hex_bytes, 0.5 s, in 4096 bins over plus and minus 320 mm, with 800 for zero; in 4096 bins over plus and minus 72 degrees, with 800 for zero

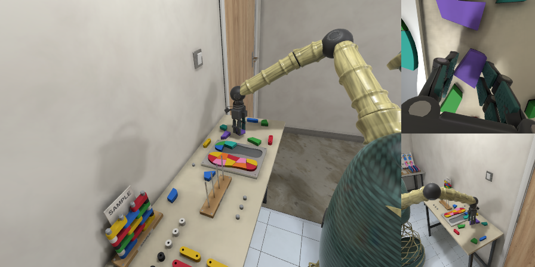R 158 668 1069, 1 100 0, 63 -1 78, 43. Base. Camera 730, -7 53 84, 99 12 0

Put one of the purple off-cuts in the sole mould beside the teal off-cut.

7E76997718078043EBA32800800800
